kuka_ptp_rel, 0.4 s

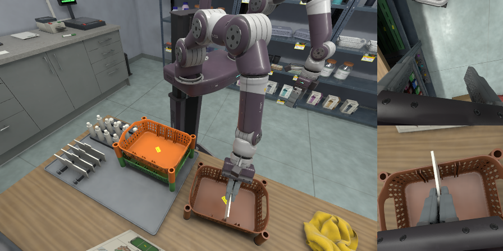R joints 13 44 27 92 -105 22 -31, 490 -374 123, 25 -43 -86, -86 -50 0, 8. L joints -5 19 23 104 0 34 5, 425 158 252, 0 0 -100, 0 100 0, 94. Torso joints 834. Base. Camera 567 -671 680, -52 51 -68, 67 74 5

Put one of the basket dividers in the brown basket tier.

R: PTP_REL {A1 -0.27, A2 0.87, A3 1.45, A4 -1.53, A5 -1.57, A6 0.29, A7 1.97}
R: GRIP(0.0)
